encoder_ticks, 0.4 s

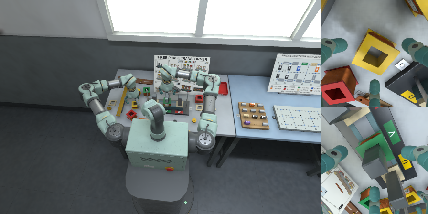R joints 96 12 -91 92 -121 111 104, 486 1 141, 1 -1 -100, -51 86 -2, 84, tips 0 -50 147, 43 25 146, -43 25 147. L joints 92 48 -102 107 -121 95 10, 479 254 48, 0 0 -100, 94 -34 0, 86, tips 0 51 147, 44 -26 147, -44 -25 147. Torso joints 311. Base. Camera -364 -79 1175, 58 9 -81, 11 -99 -3
3143,2189,1017,3100,674,3312,3226,84,0,-50,147,43,25,146,-43,25,147,3092,2598,891,3261,675,3131,2158,86,0,51,147,44,-26,147,-44,-25,147,311,0,0,2048

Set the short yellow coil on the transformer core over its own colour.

3257,2272,1041,3114,743,3390,3157,86,0,-51,147,44,26,146,-44,26,147,3060,2593,888,3253,658,3104,2171,62,0,39,147,34,-20,147,-34,-19,147,311,0,0,2048
